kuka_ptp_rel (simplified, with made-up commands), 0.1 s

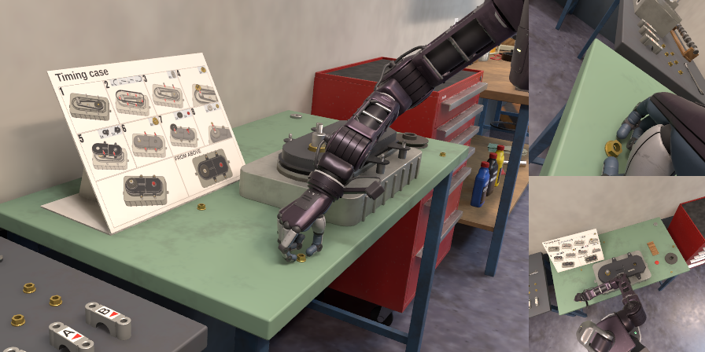R joints 45 21 -92 92 25 -43 35, 401 77 -1, 0 0 -100, 58 81 0, 13, tips 14 22 90, 14 57 91, 5 37 63, -8 34 56, -18 33 50. Torso joints 821. Base. Camera 238 950 455, 25 -91 -33, -96 -28 7

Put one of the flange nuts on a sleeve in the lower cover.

GRIP(10.9)
SET_thumb({thumb_x 0.5, thumb_y 2.9, thumb_z 0.0})
SET_index({index_x 0.7, index_y -2.5, index_z 0.0})
